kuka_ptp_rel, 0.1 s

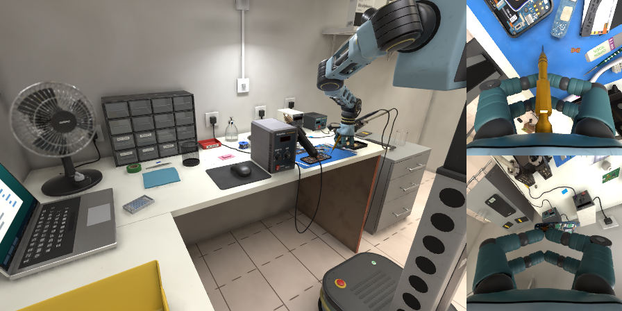R joints 111 47 -98 119 78 -94 11, 484 -189 1150, 40 -23 -88, 50 87 0, 0, tips 19 -8 109, 19 9 110, -19 7 109, -19 -7 108. L joints 63 -8 -112 60 -108 64 49, 392 -81 778, 2 3 -100, 87 -49 0, 0, tips 19 7 109, 19 -6 109, -19 -6 109, -19 6 110. Torso joints 786. Base. Camera -323 902 1214, 82 -43 -39, -47 -88 -2

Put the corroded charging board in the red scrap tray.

R: PTP_REL {A1 -0.01, A2 -0.04, A3 -0.01, A4 -0.05, A5 -0.01, A6 0.01, A7 -0.01}
R: GRIP(0.0)
L: SET_thumb({thumb_x 0.0, thumb_y 1.5, thumb_z 0.1})
L: SET_index({index_x 0.0, index_y -1.2, index_z 0.7})
L: SET_middle({middle_x 0.0, middle_y -2.7, middle_z 0.1})
L: SET_ring({ring_x 0.0, ring_y 2.6, ring_z 0.1})
